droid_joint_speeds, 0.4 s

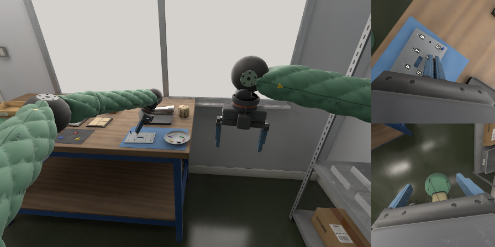R joints 96 36 -81 118 -81 99 -98, 640 -50 230, 0 0 -100, 0 -100 0, 110. L joints 93 32 -108 56 82 -101 142, 975 443 33, -25 44 -86, 87 49 0, 4. Torso joints 616. Camera 156 18 551, 86 17 -47, 19 -98 0

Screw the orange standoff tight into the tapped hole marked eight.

[0.01, 0.00, -0.02, 0.00, 0.00, -0.01, 0.00, 0.00, 0.18, 0.38, -0.18, 0.83, -0.52, 0.81, -1.39, 1.00, 0.001]
